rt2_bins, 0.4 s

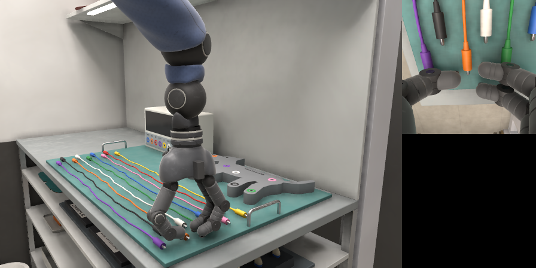R 789 -49 917, 3 -6 -100, 81 58 -1, 20, tips 0 -22 158, 15 20 160, -15 20 160. Base. Camera 853 -629 1230, -7 98 -19, 100 7 0

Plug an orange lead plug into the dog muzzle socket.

0 124 133 122 128 128 128 221 128 128 128 128 128 128 128 128 128 128 128 128
